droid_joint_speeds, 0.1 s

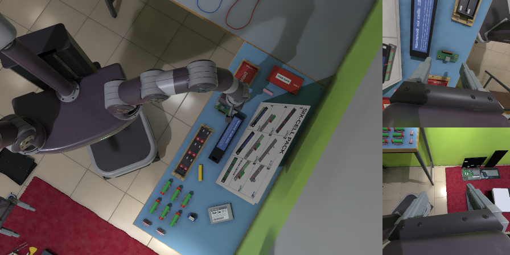R joints 55 17 26 125 79 44 3, 339 -324 192, 56 38 -73, 68 -72 15, 94. L joints 74 55 -1 100 1 34 58, 172 577 78, -3 -12 -99, -73 -68 10, 70. Torso joints 748. Base. Camera 423 307 1537, -15 6 -99, 35 94 1

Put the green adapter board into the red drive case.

[0.00, 0.00, 0.00, 0.00, 0.00, 0.00, 0.00, 0.00, 0.36, 0.23, 0.05, -0.21, 0.93, 0.32, -1.34, 0.26, 0.000, 0.000, 0.000, 0.00]
